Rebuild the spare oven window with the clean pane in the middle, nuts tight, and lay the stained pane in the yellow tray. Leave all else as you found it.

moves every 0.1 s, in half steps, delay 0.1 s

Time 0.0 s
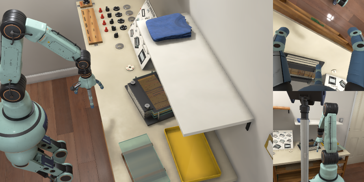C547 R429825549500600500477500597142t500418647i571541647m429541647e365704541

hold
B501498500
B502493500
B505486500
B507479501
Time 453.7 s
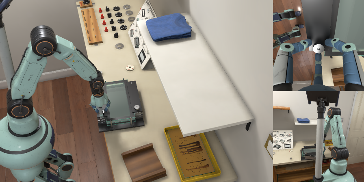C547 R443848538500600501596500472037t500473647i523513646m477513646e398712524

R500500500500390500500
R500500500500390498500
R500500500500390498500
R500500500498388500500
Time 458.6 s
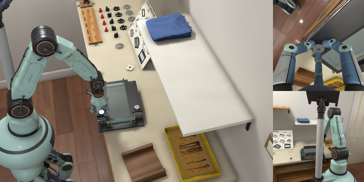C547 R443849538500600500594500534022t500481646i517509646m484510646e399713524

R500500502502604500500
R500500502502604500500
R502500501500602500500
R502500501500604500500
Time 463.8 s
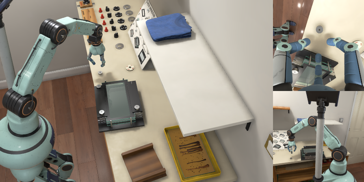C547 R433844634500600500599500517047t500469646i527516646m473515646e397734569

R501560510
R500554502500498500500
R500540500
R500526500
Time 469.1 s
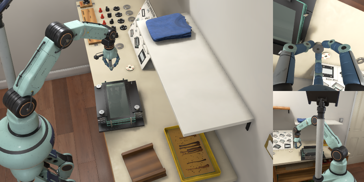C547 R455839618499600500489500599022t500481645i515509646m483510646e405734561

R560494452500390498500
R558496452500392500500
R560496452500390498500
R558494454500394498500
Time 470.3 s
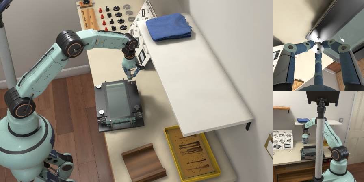C547 R484837595500600500406500467022t500481646i515509646m483510646e418738550

hold
hold
R500514498
R499530496500498500500
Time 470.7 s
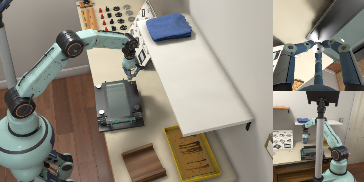C547 R484837595501600500406501467022t500480646i516509646m483510646e418738550

R499536496
R500534498
R498526500
R500518500
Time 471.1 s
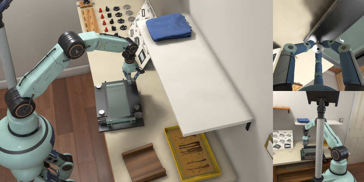C547 R483844595500600500406500466022t500480646i516509646m483510646e419741551

R500512500
R500510500
hold
Rm517489490
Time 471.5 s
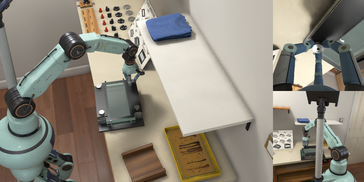C547 R483847595500600500406500466022t500480646i516509646m483510646e420742552

hold
hold
R500502500
R500506500
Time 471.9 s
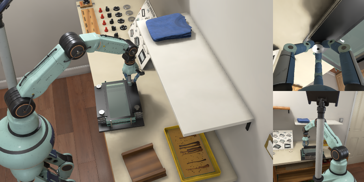C547 R483847595500600500406500466022t500480646i516509646m483510646e420742552

R500506500
R500506500500508502500
R498504500500546502500
R498500500500588500500
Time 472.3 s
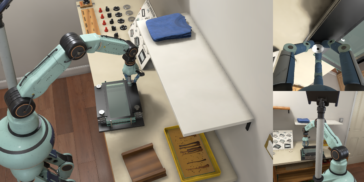C547 R483848595500600500404500473022t500480646i516508646m483509646e421743552

R498500500500604500500t499517492i481490489m520488488
R498500500500608500500t499519491i478488487m522487486
R498500500500608500500t499521489i476487484m524485484
R498500500500610502500i476487485
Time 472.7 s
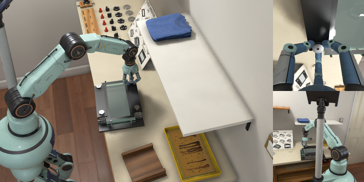C547 R483848595500600500413500549022t500480646i516508646m483510646e420743552

R499500502500610502500
R499500502500610500500i477487485
R500500502500610500500
R500500502500610502500
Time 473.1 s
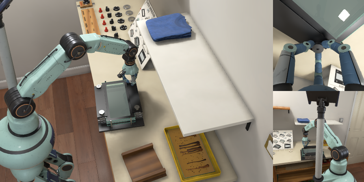C547 R483848595500600500477500597022t500480646i515508646m483509646e420743552

R500500502500610502500
R500500502500608500500
R500500502500610500500
R500498500502608500500
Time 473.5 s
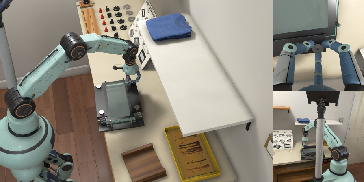C547 R484848595500600500555500583022t500480646i515508646m483509646e421744552

R502500500502610500500
R502500500500610500500
R502498500500610500500
R502498500500608500500
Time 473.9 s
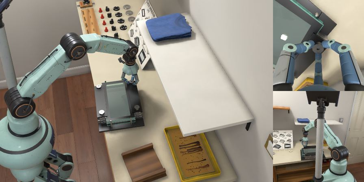C547 R484848595500600500599500515022t500480646i515508646m483509646e421744552

R502500500502610500500
R501500498502610500500
R501498498500610500500
R500498498500608500500
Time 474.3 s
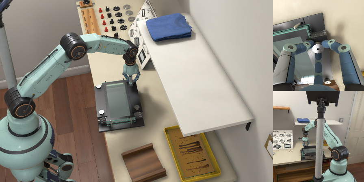C547 R484848595500600500578500437022t500480646i516508646m483509646e421744552

R500498498500610500500
R500498498500608500500
R500498498500608500500
R500498498500608500500
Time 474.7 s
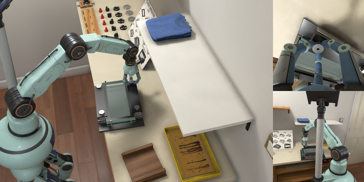C547 R484848595500600500507500400022t500480646i516508646m483509646e421744552

R498498499500610500500
R498498499500602500500
R498498499500564500500
R500498498
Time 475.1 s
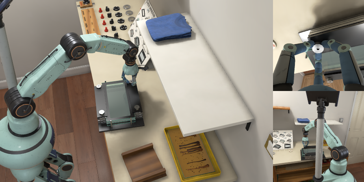C547 R484848595500600500436500423022t500480646i516508646m483509646e421743552

hold
hold
Rt500511495i488493493m513492493
R500498498500490500500t500501500i499500500m501500500
R500498498500452500500t500498500i502501500m498501500
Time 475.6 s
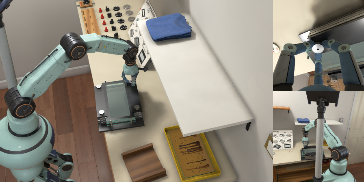C547 R484848595500600500434500425023t500480646i516509646m483509646e421743552

R500500500500412500500t500496500i503502500m497502500
R500500500500394500500i504501499m497502499
R499500502500392500500i503501500m498502500
R500500502500390500500i503502500
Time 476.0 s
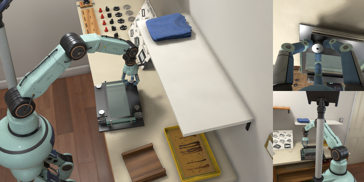C547 R484848595500600500481500402030t500476646i518510646m480511646e421743552

R500500502500392500500t500499500i503502500m499501500
R500500500500390500500i503502500m499501500
R500500500500390500500i502501501
R500500500500390500500t500499501i501501501
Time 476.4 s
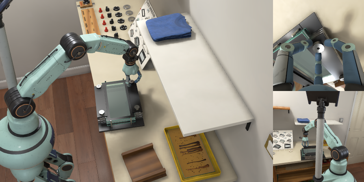C547 R484848595500600500560500420034t500475646i522512646m478512646e421743552

R500500500500392500500
R500500500500392500500t500499500
R500500500500390500500
R500500500500392500500
